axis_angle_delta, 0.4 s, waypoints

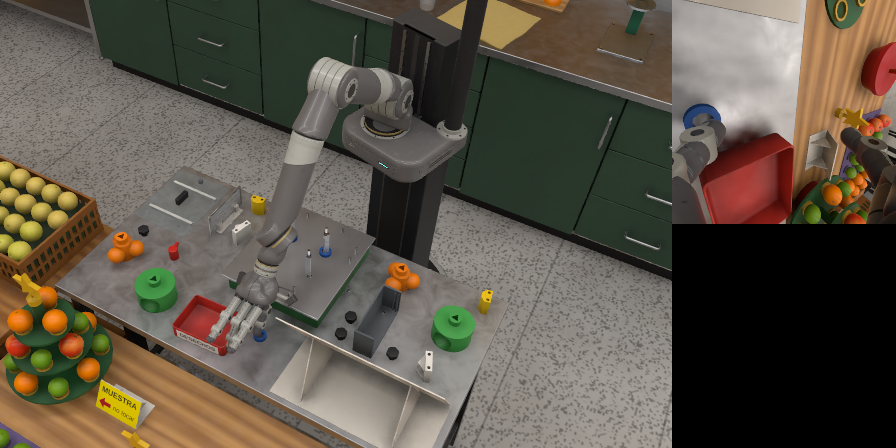R 762 164 78, 56 16 -81, 78 22 58, 119, tips 0 -73 176, 30 125 157, 0 70 178, -30 125 157. Base. Camera 1387 1015 1572, -52 -46 -72, -70 72 4

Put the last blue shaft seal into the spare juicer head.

position: -1.1 -0.3 0.4; rotation: -0.27 0.71 0.66 9.2; gripper: 9.3; thumb: 0.0 1.5 0.0; index: 0.0 0.0 -0.1; middle: 0.0 -1.2 0.0; ring: 0.0 0.0 0.0
base: 0.0 0.0 0.0
